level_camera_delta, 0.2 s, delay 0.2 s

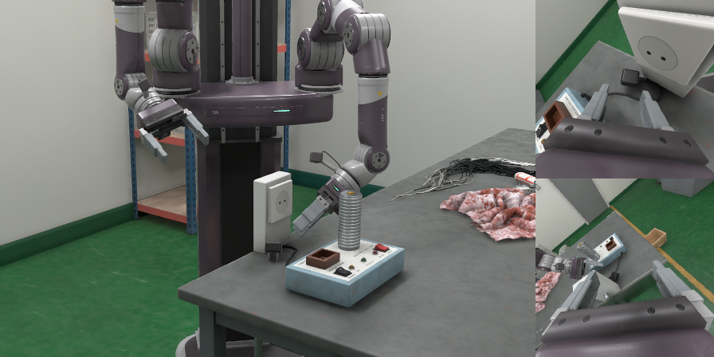R -179 367 1542, 60 50 -63, -79 29 -54, 94. L 76 540 1522, -72 63 -30, 4 47 88, 55. Camera 615, 0 27 96, 100 -1 0

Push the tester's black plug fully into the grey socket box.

R500500500500500500500 L493509501511511515500
